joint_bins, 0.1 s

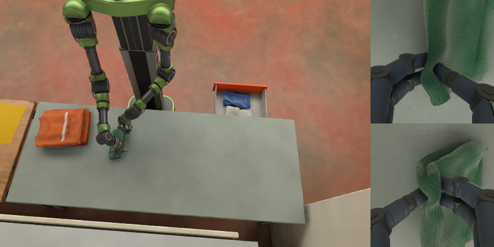R joints -13 22 65 34 -78 97, 591 -60 876, 3 -9 -100, 0 -100 9, 7, tips 0 -12 142, 12 12 145, -12 12 145. L joints -32 -5 95 36 -57 103, 439 -49 876, 29 -8 -95, -3 -100 8, 0, tips 0 8 142, 12 -9 145, -12 -9 145. Torso joints 758. Base. Camera 1106 406 2599, -40 -2 -91, -8 100 2

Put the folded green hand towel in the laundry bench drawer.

130 126 135 129 123 129 0 128 128 128 128 128 128 128 128 128 124 130 132 122 126 137 0 128 128 128 128 128 128 128 128 128 128 128 128 128
